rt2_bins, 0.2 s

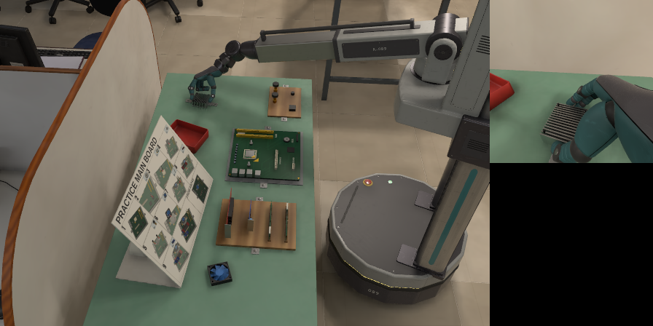R 855 250 24, -15 63 -76, 97 23 0, 58, tips 16 9 122, 24 82 123, 6 81 123, -9 32 78, -18 32 70. Base. Camera 9 1578 1228, 31 -63 -71, -90 -44 0

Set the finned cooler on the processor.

0 128 128 128 128 128 128 146 129 147 124 127 119 127 127 119 126 128 127 125 129 127 124 128 128 128
